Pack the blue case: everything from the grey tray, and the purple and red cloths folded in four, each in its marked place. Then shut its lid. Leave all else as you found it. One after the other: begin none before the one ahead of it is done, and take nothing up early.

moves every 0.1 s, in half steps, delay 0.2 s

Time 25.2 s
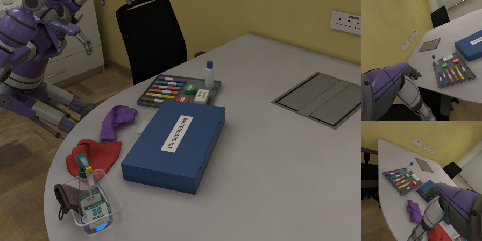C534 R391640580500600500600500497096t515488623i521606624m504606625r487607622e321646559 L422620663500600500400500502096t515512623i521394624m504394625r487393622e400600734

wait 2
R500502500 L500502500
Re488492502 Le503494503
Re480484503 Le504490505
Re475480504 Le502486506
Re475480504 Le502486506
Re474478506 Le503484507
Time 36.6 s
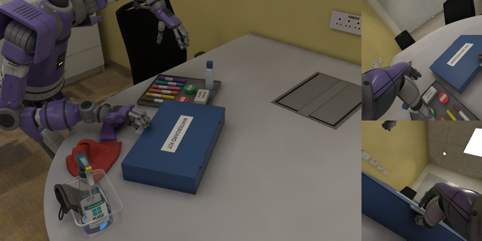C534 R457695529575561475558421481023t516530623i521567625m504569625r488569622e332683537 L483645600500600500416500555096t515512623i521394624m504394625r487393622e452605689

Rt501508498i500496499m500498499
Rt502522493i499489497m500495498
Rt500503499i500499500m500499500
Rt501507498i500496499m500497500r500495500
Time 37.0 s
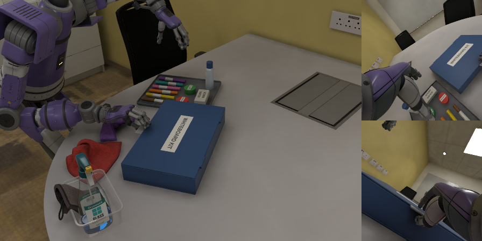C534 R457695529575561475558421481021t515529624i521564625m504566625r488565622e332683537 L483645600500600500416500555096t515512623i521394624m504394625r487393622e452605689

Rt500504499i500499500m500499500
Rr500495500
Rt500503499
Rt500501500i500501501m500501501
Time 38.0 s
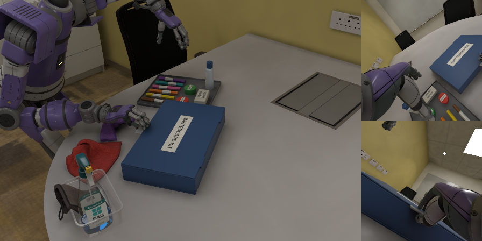C534 R457695529575561475558421481015t515532624i521561625m504563625r488559622e332683538 L483645600500600500416500555096t515512623i521394624m504394625r487393622e452605689

hold
Rt499501500
R500498500t499501500i500502501m500501501r500502500
R500490500
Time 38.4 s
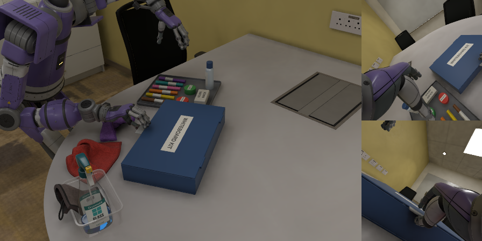C534 R458694529575561475558421481023t515526625i521564625m504564625r488564622e332683537 L483645600500600500416500555096t515512623i521394624m504394625r487393622e452605689

R500482500t500502499m500501500
R500474500
R503464500t500506499
R504454499t500508499
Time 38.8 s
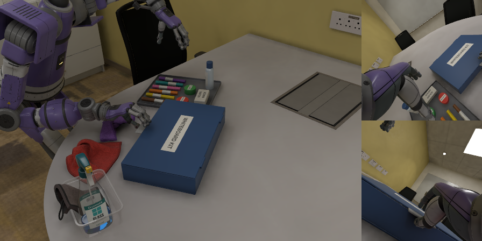C534 R458692529575562475558421481027t515523625i521566626m504565625r488566622e333683536 L483646600500600500416500555096t515512623i521394624m504394625r487393622e452605689

R506446498501500502500
R510440497502500506500t500509498
R515436496502500509500t500510498
R521430494502500509500e558496435
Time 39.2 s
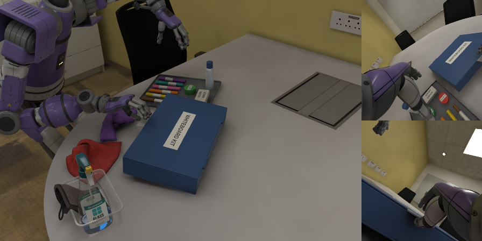C534 R459683528574562476559422480026t515524625i521566626m504565625r488566622e335683529 L483645600500600500416500555096t515512623i521394624m504394625r487393622e452605689

R525430493503500507500t500510497e569496442
R528428490503500507500
R532432489503500510500t501510497
R538434487503500510500t501509498
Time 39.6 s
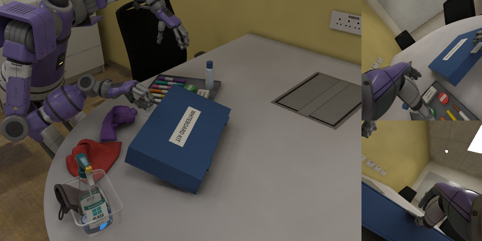C534 R464669527571567477563426479023t514528624i521566626m504565625r488566622e347682517 L483645600500600500416500555096t515512623i521394624m504394625r487393622e452605689

R543442486503500510500t501500501
R546442484502500509500t500494502
R547442482502500509500
R547450482503500507500t500496501e586472480
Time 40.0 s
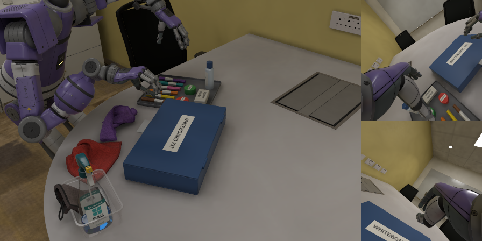C534 R472656524566572478569431478016t515534623i521566626m504565625r488566622e366681511 L483646600500600500416500555096t515512623i521394624m504394625r487393622e452605689

R544458485503500507500
R540466486502500506500t500499500
R532474489501500504500t500499500
R516486495501500502500
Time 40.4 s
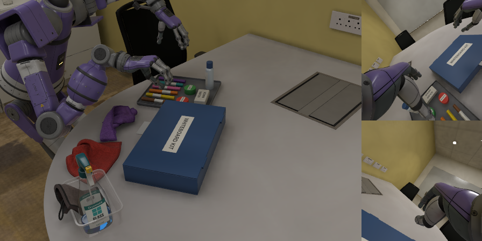C534 R481646521561576480573436476021t515529624i521566626m504565625r488566622e384676507 L483646600500600500416500555096t515512623i521394624m504394625r487393622e452605689

R504496499
R500500500
hold
R496504501t500499500m500501500
R484514505499500498500
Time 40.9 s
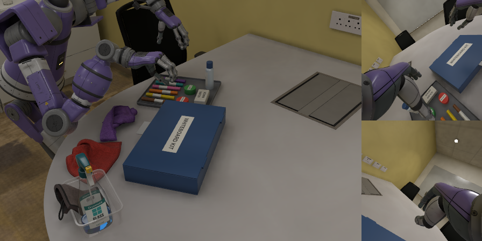C534 R484643520560577480573437476022t515528624i521566626m504565625r488566622e390673507 L483645600500600500416500555096t515512623i521394624m504394625r487393622e452605689

R468528511498500494500t500498500i500502499m500502500r500502500
R447544517497500490500m500502500
R435556521496500488500t500497500i500503500m500503500r500503500
R430560525496500488500e379528518
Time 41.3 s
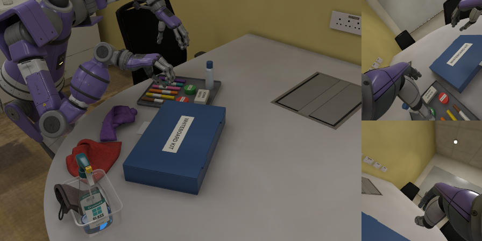C534 R481646521562576480572435476024t515527624i521566626m504566625r488567622e385675507 L483646600500600500416500555096t515512623i521394624m504394625r487393622e452605689

R430560525496500488500t500497500i500503500m500503500r500503500
R432560524497500487500
R433560523496500485500t500497500i500503500m500503500r500503500
R435564521494500487500
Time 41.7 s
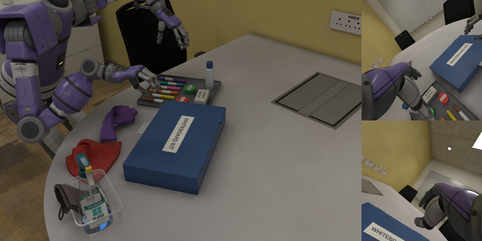C534 R467658526568570477566428478030t515524624i521569626m504569625r488570622e361681511 L483645600500600500416500555096t515512623i521394624m504394625r487393622e452605689

R443568518496500488500e385486561
R454578513494500487500e402486579
R465582510496500485500e422490598
R473586508496500488500e449490577
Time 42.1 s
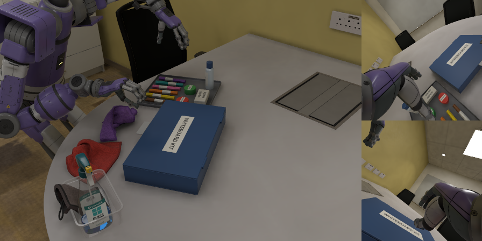C534 R454670530575562476559421481035t515522624i521572626m504572625r488573622e335681522 L483645600500600500416500555096t515512623i521394624m504394625r487393622e452605689

R479584509496500488500e478490518
R485568507496500488500
R490550503497500490500
R502528499
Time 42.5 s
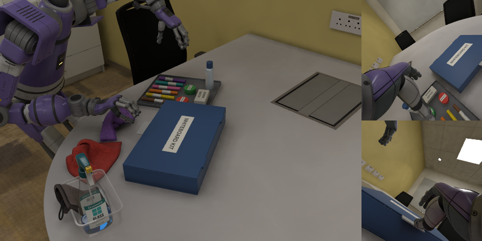C534 R448688532580554474551416483036t515522624i521572626m504572625r488573622e323678535 L483645601500600500416500555096t515512623i521394624m504394625r487393622e452605689

R515508496
R527502492
R534502488
R538502487
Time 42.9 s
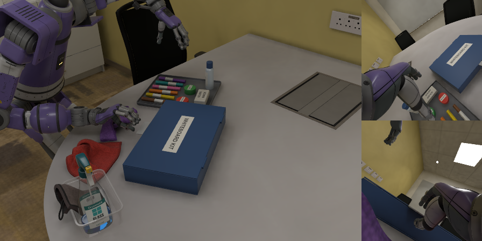C534 R448695532582550473547413484036t515522624i521572626m504572625r488573622e325679531 L483645600500600500416500555096t515512623i521394624m504394625r487393622e452605689

R537500488
R530502489
R522502492
R513500494
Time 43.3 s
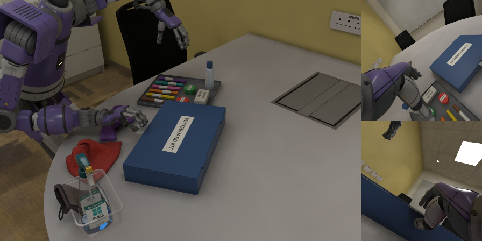C534 R455695530582550473547413484036t515522624i521572626m504572625r488573622e331682531 L483645600500600500416500555096t515512623i521394624m504394625r487393622e452605689

R504500499
hold
hold
Rt500503500i500497500m500498500r500497500
